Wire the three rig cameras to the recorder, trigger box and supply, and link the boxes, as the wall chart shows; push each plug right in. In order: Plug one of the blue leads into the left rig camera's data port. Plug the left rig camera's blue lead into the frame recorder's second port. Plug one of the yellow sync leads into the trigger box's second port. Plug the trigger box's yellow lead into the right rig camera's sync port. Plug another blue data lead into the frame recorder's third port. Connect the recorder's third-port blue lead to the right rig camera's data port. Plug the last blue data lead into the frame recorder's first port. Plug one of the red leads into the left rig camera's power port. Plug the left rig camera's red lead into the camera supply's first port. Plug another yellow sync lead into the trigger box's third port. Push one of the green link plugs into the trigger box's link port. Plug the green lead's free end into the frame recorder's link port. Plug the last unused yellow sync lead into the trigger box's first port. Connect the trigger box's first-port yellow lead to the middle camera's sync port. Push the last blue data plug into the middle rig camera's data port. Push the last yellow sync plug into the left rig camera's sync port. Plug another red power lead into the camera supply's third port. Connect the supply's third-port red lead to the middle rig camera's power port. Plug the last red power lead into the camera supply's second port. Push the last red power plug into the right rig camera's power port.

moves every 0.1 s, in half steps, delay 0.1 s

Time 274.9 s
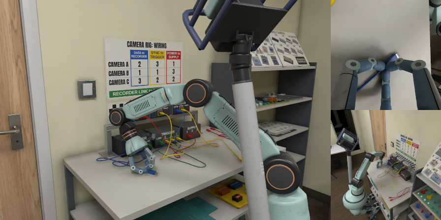C512 R484613482548583471491472404003t500490632i507504630m491506632e532532473

R500506500i496498499m506496496
hold
hold
Rt500504498
R501504498
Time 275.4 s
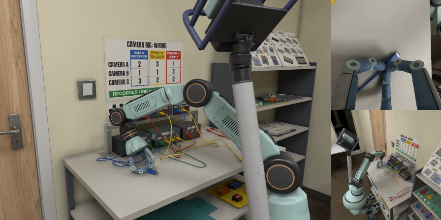C512 R483613482548583471491472404001t500490632i506503630m492506632e532532473

R501500498
R503494499
R502486501
R500476500
R500468500
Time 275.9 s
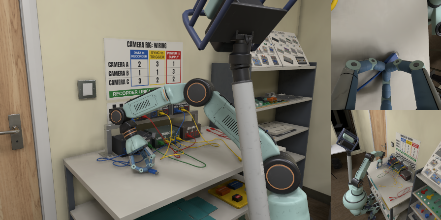C512 R484611482548583471491472404001t500490632i505503630m492506633e532531473

R500468500
R500474500
R500484500
hold
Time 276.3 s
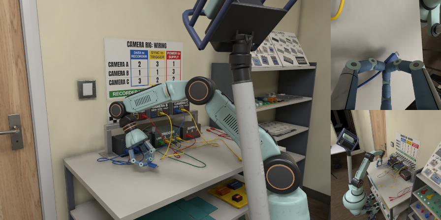C512 R484605482548583471491472404001t500490632i505503630m492506633e533529472

hold
hold
R500488500
R500474500502502501500
R502460505509514500500
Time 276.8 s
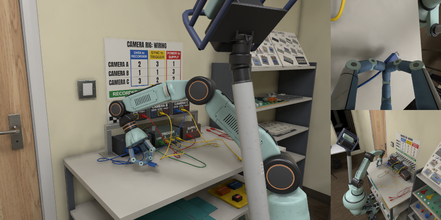C512 R484604482548583471491472404001t500490632i505503630m492506633e534529472

R505454512516526500500
R505452519524538502500
R506454522532550504500
R508454523532554504500
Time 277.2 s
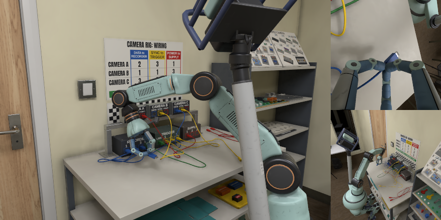C512 R484594484542587473474483405001t500490632i505503630m492506633e539524471

R507456525532556504500
R506456526532558504500
R507454525529558505500
R507454525526558508500
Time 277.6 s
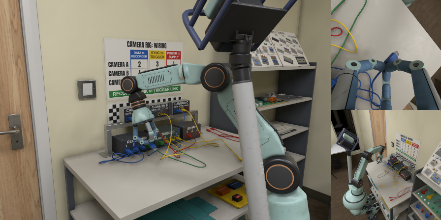C512 R485585490529594480436504423001t500490632i505503630m492506633e548517470

R507456525525560509500
R507456525525560509500
R507456525524560511500
R507456525521560512500
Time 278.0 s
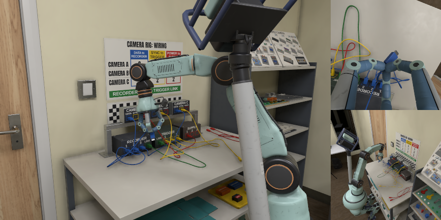C512 R486576495518598487411510455001t500490632i506503630m492506633e556511468

R509458526520560514500
R508466530519560515500
R509476537518560517500
R509488544515562518500
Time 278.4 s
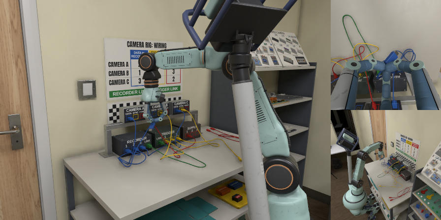C512 R487567501505600498400505500001t500490632i506503630m492506633e565507465

R510496547512562519500
R511500550513560521500
R511500550512560523500
R512500548510560524500
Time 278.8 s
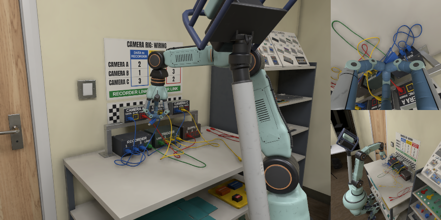C512 R489565511493599510412489545001t500490632i505503630m492506633e572504463

R511500550509560526500
R511500550508558527500
R511500550507558529500
R512500553506558533500
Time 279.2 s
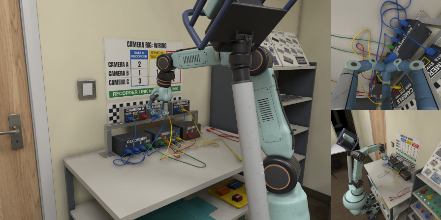C512 R491565524481595524449470581001t500490632i505503630m492506633e577503461

R512498553505556535500
R512498553503556536500
R510500552501554535500
R510502552500552537500
